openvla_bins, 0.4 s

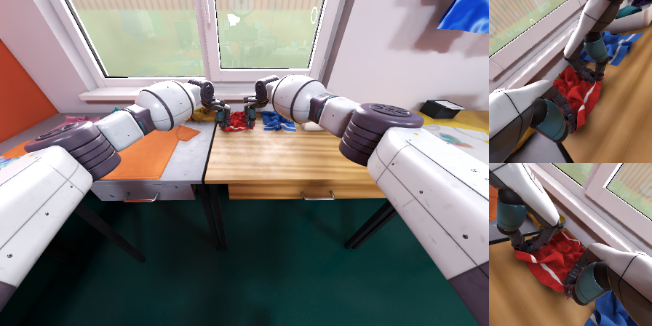R 33 -211 894, -1 75 66, -36 -62 69, 0, tips 23 50 152, 30 69 155, 6 66 153. L -112 -192 876, -1 75 66, -42 60 -68, 0, tips 22 -55 149, 29 -68 153, 6 -67 152. Base. Head 0 42. Camera 1221, 0 -74 -67

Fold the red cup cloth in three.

128 114 113 129 126 127 0 128 128 128 128 128 128 128 128 128 128 114 113 128 128 128 1 128 127 128 128 129 128 128 129 129 128 128 128 128 128
